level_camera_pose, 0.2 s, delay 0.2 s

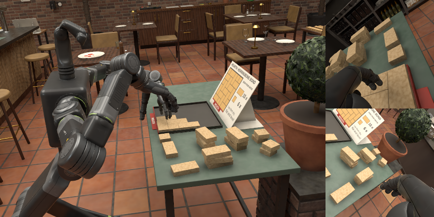R -50 434 949, 0 100 0, 85 0 52, 96, tips 15 -12 123, 21 106 124, 4 106 125, -13 107 122, -28 104 102. L -38 714 1524, 4 100 -9, -41 10 90, 74, tips 15 -2 124, 24 -91 125, 6 -91 125, -10 -40 66, -21 -39 59. Base. Camera 783, -3 41 91, 100 7 0
R487608487500600500585500552096t500500500i500500500m500500500r500500500l500500500 L491678631504600491459510590074t500500500i500500500m500500500r500500500l500500500 B500500500

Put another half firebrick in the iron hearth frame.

R487608487500600501585500552096 L491677616500600500423500563074
